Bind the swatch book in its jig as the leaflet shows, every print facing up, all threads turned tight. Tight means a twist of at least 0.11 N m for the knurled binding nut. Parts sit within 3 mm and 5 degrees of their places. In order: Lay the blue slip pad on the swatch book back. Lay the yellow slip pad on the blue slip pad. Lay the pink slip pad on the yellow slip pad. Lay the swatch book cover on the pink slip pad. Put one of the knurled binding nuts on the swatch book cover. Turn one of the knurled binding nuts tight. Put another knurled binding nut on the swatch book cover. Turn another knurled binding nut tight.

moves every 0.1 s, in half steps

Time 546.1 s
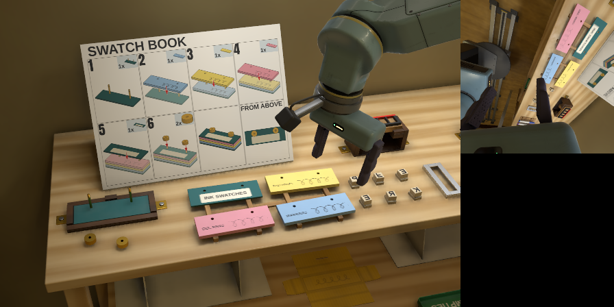C538 R537633417487599499427491568072e617554394

hold
R503508508497504503500
R509520522495508509500
R514532538492514514500
R517542549491520519500
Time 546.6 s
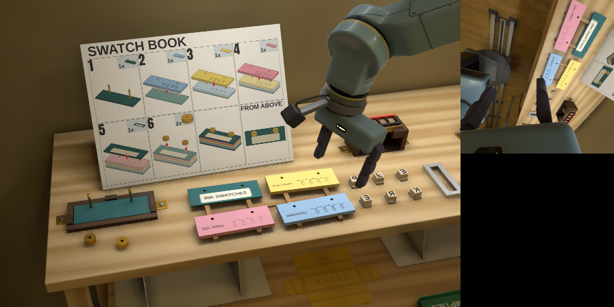C538 R539638422479598496434489574072e619554397

R520550557488524522500
R523554563485524522500
R526556566485522522500
R526558569484522523500
R526556566482522522500
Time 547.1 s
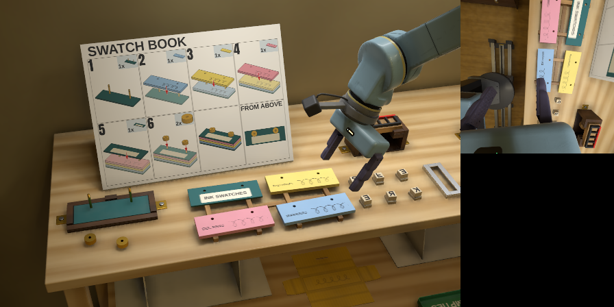C538 R545653440458590489454489588072e624558410

R523554563481522520500
R521550559481520520500
R523548557481520520500e549550591
R518538548485516516500e547546578
R512528534489512512500e536538556
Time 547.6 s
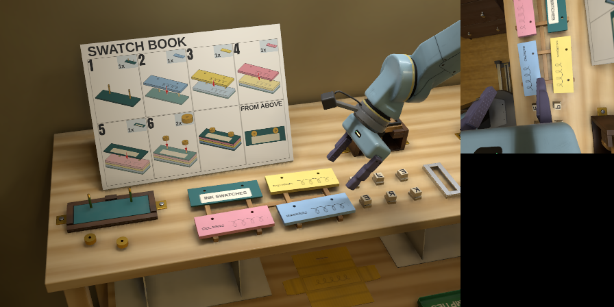C538 R550665455442580484472498596072e634569433

R506516520493506507500e522524532
Re507510513
hold
hold
R499504499500500500493
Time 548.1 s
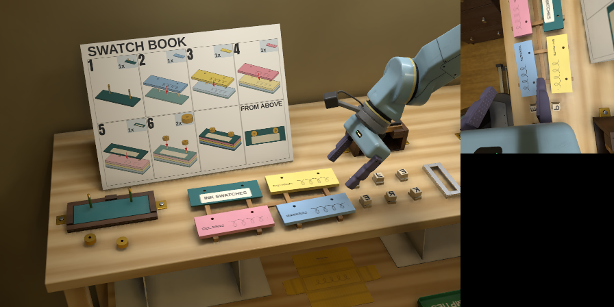C538 R551667456440578484473500596072e637572437

R494520497
R489538495
R483556492
R480568489501502501500
R481562491
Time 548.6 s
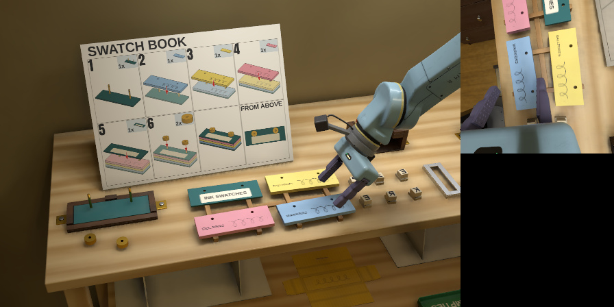C538 R547680454439578484474499597065e633580444

R488550492
R494538495
R499530499500500500475
R501516499
R503504497
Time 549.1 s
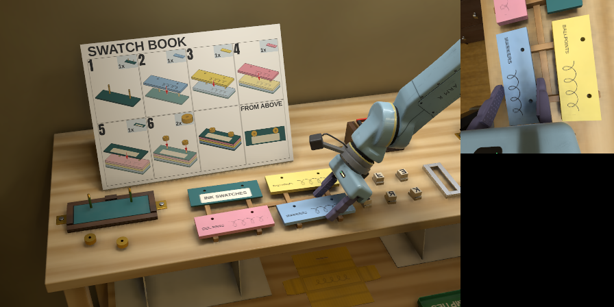C538 R546688453439578484474499597052e632588450

hold
hold
hold
hold
hold
R499476499
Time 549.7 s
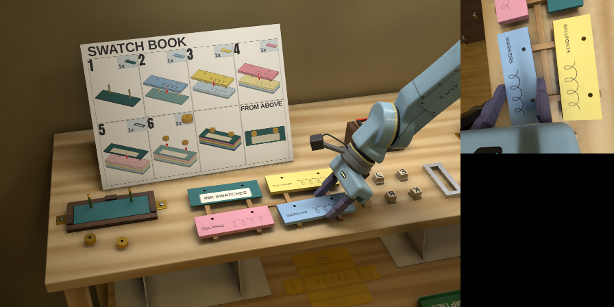C538 R546688453439578484474499597051e632588450

R493450499
R466440498
R434446500
R408468498500502500500
R395488497500504500500
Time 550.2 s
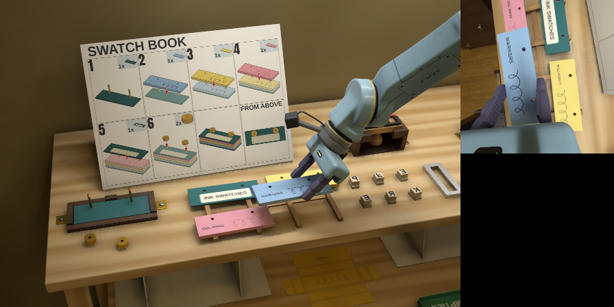C538 R530675453439578485475499597051e621580440

R391500499
R392500500499502501500
R391500499499504501500
R394500499e419542475
R395498497501504501500e421546475
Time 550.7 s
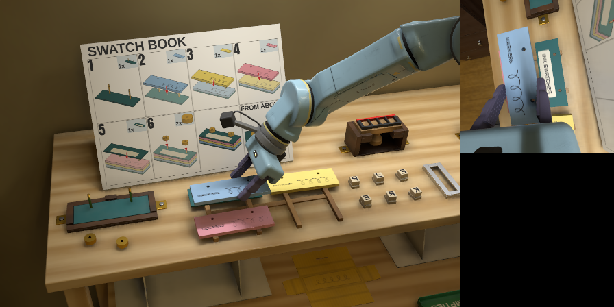C538 R501675452439578486477500597051e597589432

R402500501
R421500499
R448502500500502500500
R475502501
hold
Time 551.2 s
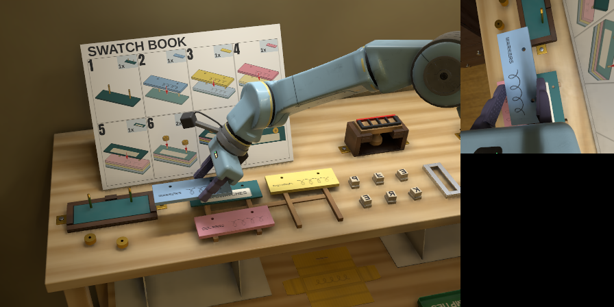C538 R486675452438578487479500598051e583598427

hold
hold
B500501500
B500508500
B500521500
B500536500
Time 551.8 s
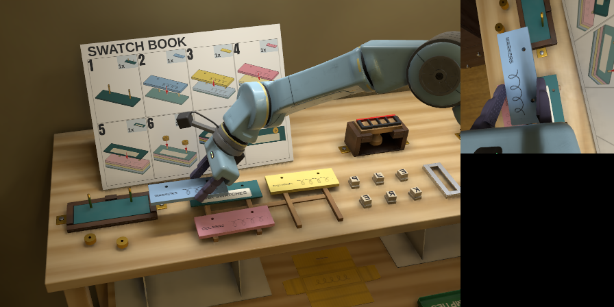C538 R484675451438578487479500598051e579598426

B500548500
B500554500
B500555500
B500550500
B500542500
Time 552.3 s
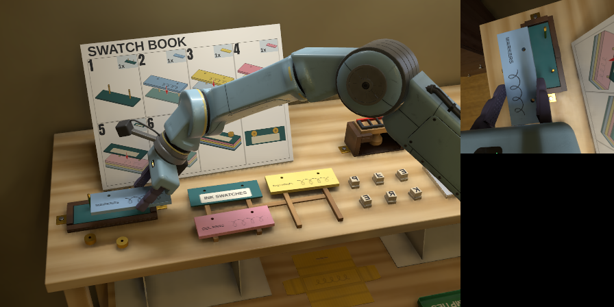C538 R454676445438578487479500598051e552598420

B500530500
B500515500
hold
hold
hold
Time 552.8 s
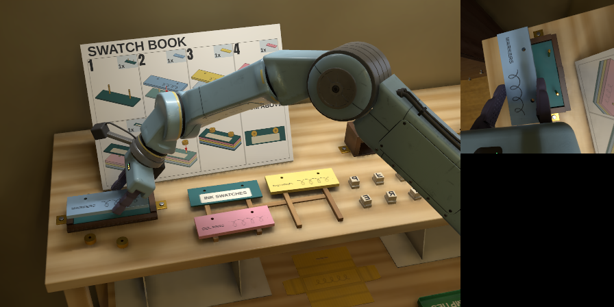C538 R447676443438578487479500598051e544598418

hold
hold
R496502524
R491506547501500501500
R491514550
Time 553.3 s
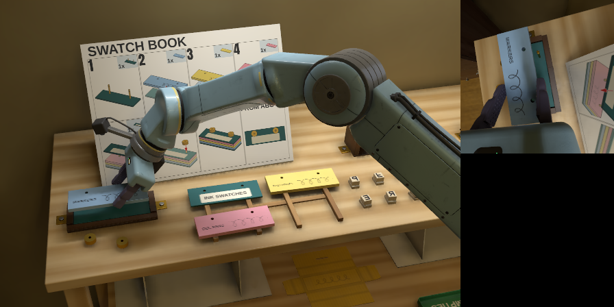C538 R446677449438578488479499598051e543602420

R494516536501500501500
R496510521
hold
hold
hold
hold
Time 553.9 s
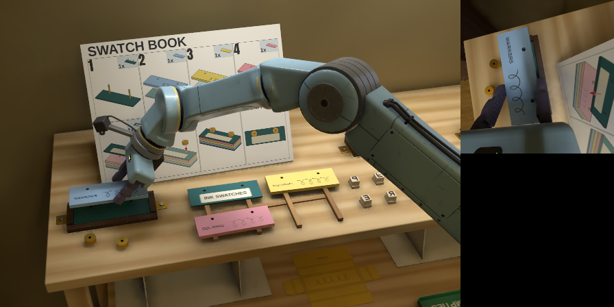C538 R445679453438577488479498598051e542606422

R500502500
R500506500
R500508500
R500510500
R500512500
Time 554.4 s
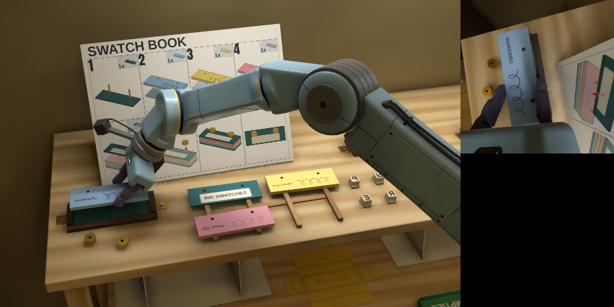C538 R445681453438577488479498598051e542607422

R500512500
R501512499
R500510500
R500510500
R500510500
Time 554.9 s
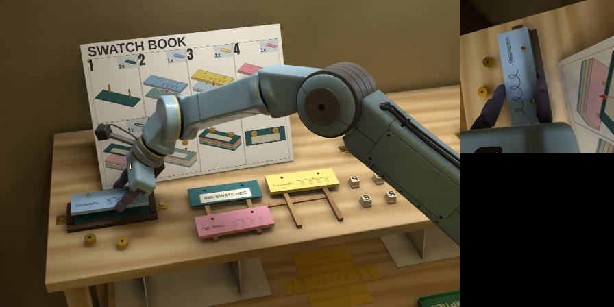C538 R445683453438577488479498598051e542609423

R500512500
R500512500
R500512500
R500510500
R500510500
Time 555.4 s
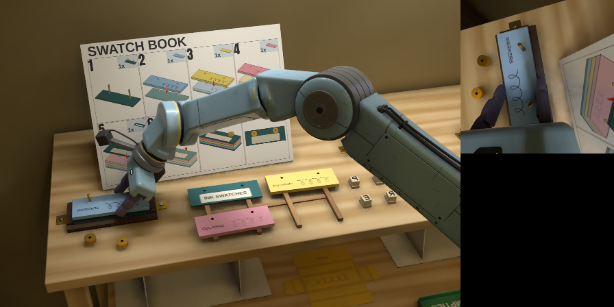C538 R445687453438577488479498598051e541611424

R500510500
R500512500
R500512500
hold
R500500500500500500500
hold
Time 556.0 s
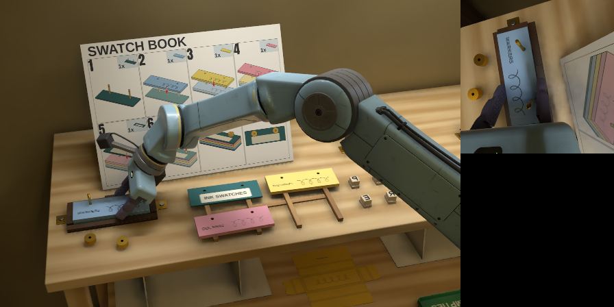C538 R445688453438577487479499598051e541612424

hold
hold
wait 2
R500500500503500500511
hold
R501502499
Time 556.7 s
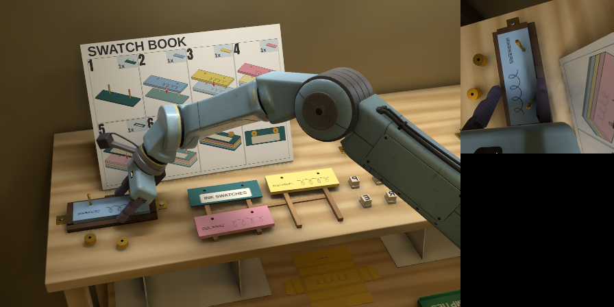C538 R445688453438577489479498598061e541612424

hold
hold
R500484503
R500462506500498500510
R517444508
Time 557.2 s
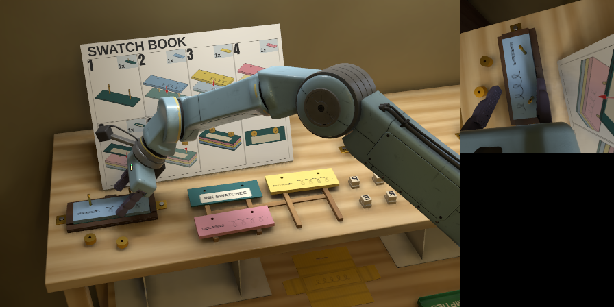C538 R445684454438577488479498598062e542610423

R544446511
R574458518
R593484521
R604498524499502499500
R605500523
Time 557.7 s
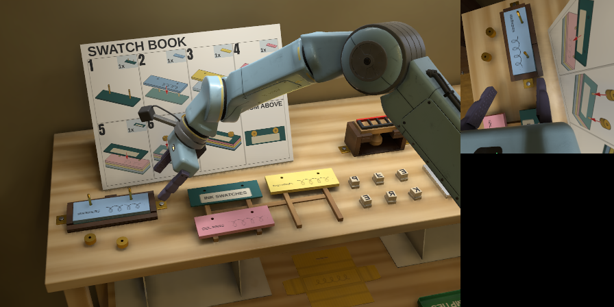C538 R468676459438577489480498598071e558594428

R605500522
R604500524
R602500523
R604500524e583478523
R605502525499500499500e583482520
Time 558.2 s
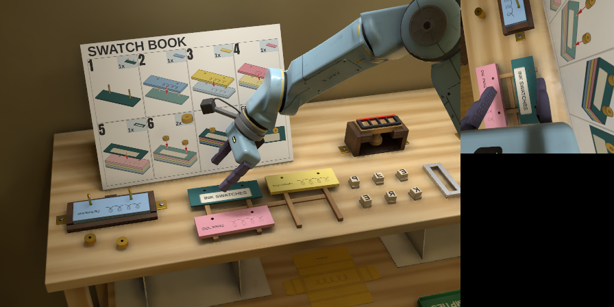C538 R497676466438577488480498598071e580586435

R604500524e578482513
R605500523e577484509
R604500524e575486508
R604500524e572488505
R602500523499500499500e569490502
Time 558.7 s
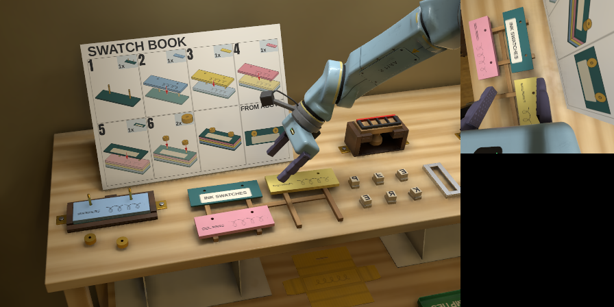C538 R525676472438577488480499598071e601581438

R601502524
R598500524
R580500518
R557500513
R530500506
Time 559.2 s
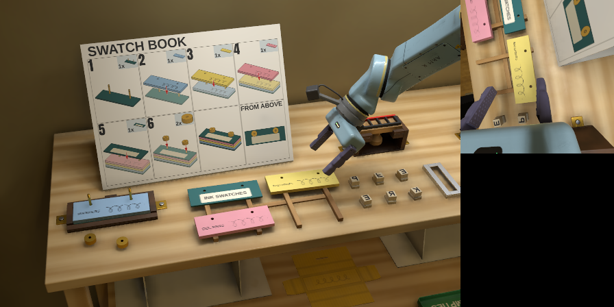C538 R546676477438578488480499598071e616580437

R511500503
hold
hold
R489518495500502500494
R479534491
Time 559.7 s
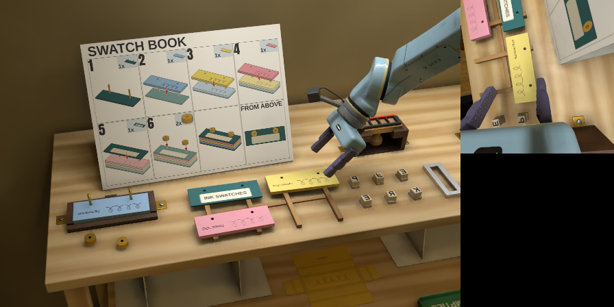C538 R545678477438578488480499598067e616580438

R476542488
R478542488499500499500
R486538492
R493532496500500500475
R500516497
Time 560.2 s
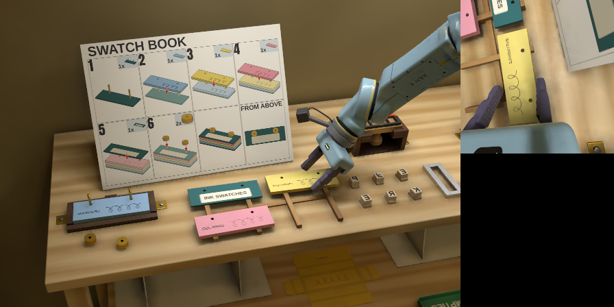C538 R541687474438578488480500598059e614587443

R501506496
hold
hold
R500500500
hold
R500496500
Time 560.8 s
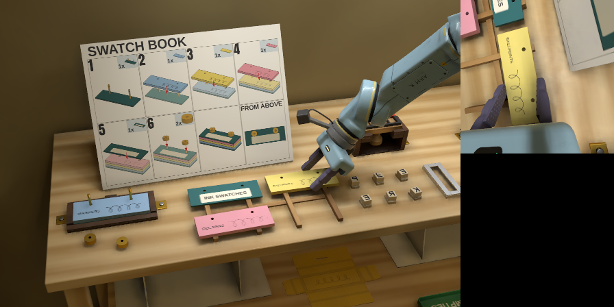C538 R541688474438578488480500598051e614587443

R500478500
R494456497
R470444494
R443446487e464470474
R420466482e450486486
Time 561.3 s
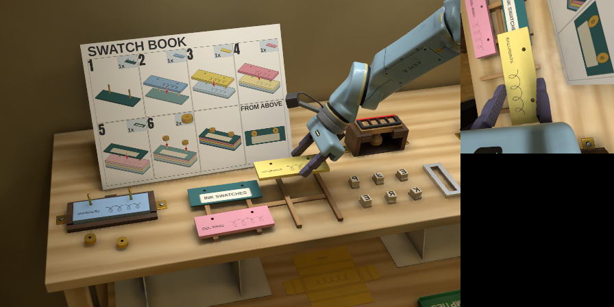C538 R533676472438578488481500598051e609580437

R406486480e439500495
R400500480e432510499
R402500482e431512498
R400498480e429512493
R400500477e426514491
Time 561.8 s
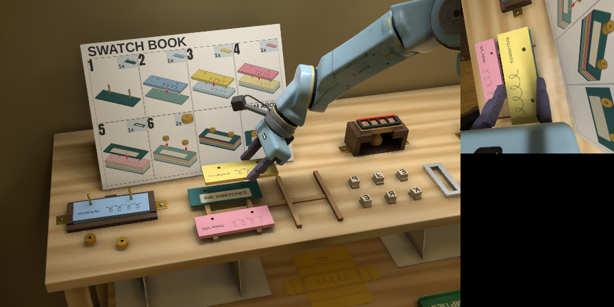C538 R509676467439578488480500598051e590582436

R402500479e428518489
R400498480
R400498480
R402500479
R402498479
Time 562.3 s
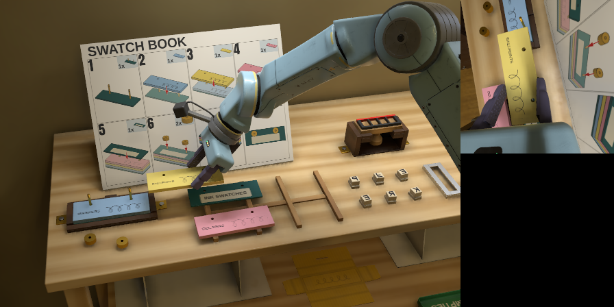C538 R479676460439578488480500598051e570588431

R399500479
R400498480501498501500
R403500480
R406500480
R413502481
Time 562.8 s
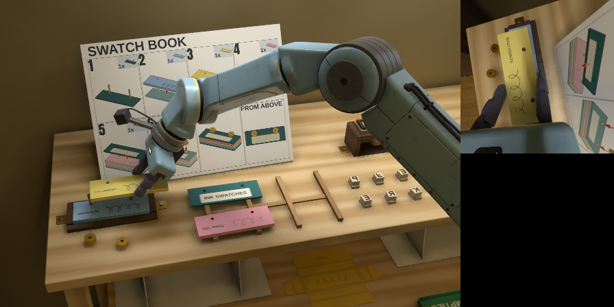C538 R452676454439578488479499598051e549599424

R436510486
R463518493
R484512499
hold
R500498500
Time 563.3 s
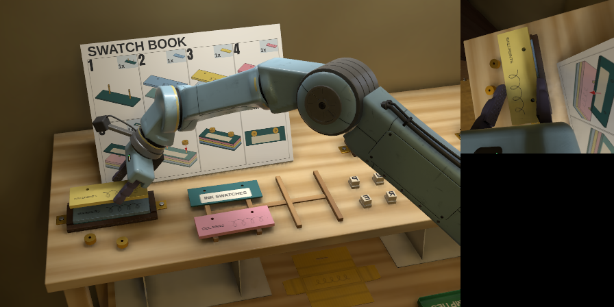C538 R445679453439578488480499598051e541606421

hold
hold
R500502500
R500504500
R500508500499500501500
R500510500
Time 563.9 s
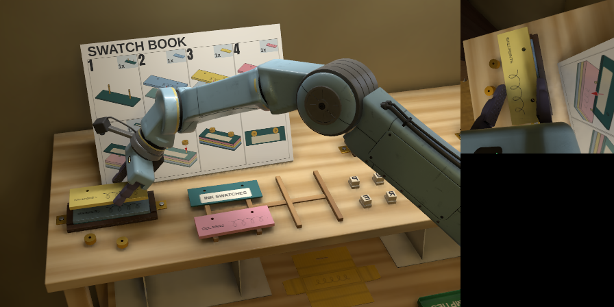C538 R445680453438578488480500598051e541607421

R500512500
R500512500
R501512501
R501510501
R500510500
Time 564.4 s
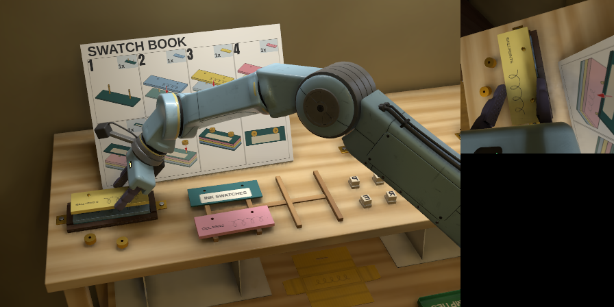C538 R445683453438577487480499598051e541609422

R500510500
R500512500
R500510500
R500512500
R500512500
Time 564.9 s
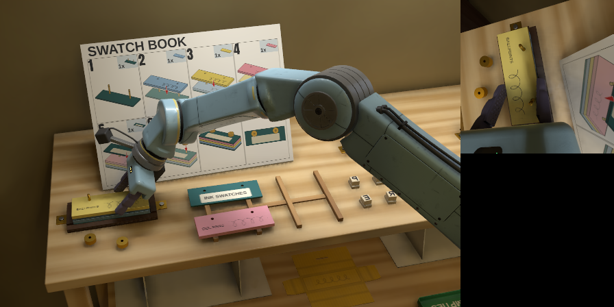C538 R445686453438577487480500598051e541610423

R500510500
hold
R500504500
hold
hold
R500500500
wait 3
R500500500500500500511
hold
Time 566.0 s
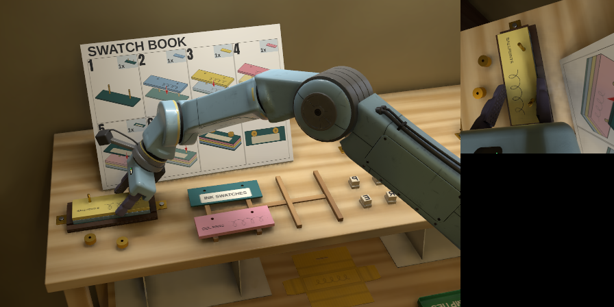C538 R445687453438578487480500598053e541611423

hold
hold
R500498500
R500480503
R503462506500500500510
